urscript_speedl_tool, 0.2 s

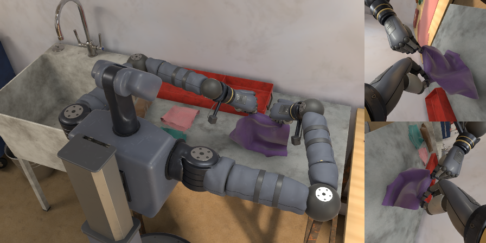R 309 959 1005, 29 82 50, -88 1 48, 0, tips 17 41 123, 21 55 125, 7 45 63, -10 43 56, -22 42 51. L 198 966 1073, 27 81 51, -93 8 36, 0, tips 16 -41 122, 16 -55 124, 7 -45 63, -10 -43 56, -22 -42 51. Base. Camera 1141, -4 68 73, 100 6 0

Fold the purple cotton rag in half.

speedl(in_tool([0.062, 0.001, 0.027, 0.00, 0.28, 0.04]), a=5) # right
rq_move(255) # right
set_thumb([0.000, 0.000, 0.000]) # right
set_index([0.000, 0.000, 0.000]) # right
set_middle([0.000, 0.000, 0.000]) # right
set_ring([0.000, 0.000, 0.000]) # right
set_little([0.000, 0.000, 0.000]) # right
speedl(in_tool([0.059, 0.005, 0.011, -0.03, 0.28, 0.10]), a=5) # left
rq_move(255) # left
set_thumb([0.000, 0.000, 0.000]) # left
set_index([0.000, 0.000, 0.000]) # left
set_middle([0.000, 0.000, 0.000]) # left
set_ring([0.000, 0.000, 0.000]) # left
set_little([0.000, 0.000, 0.000]) # left
set_base([0.000, 0.000, 0.00])
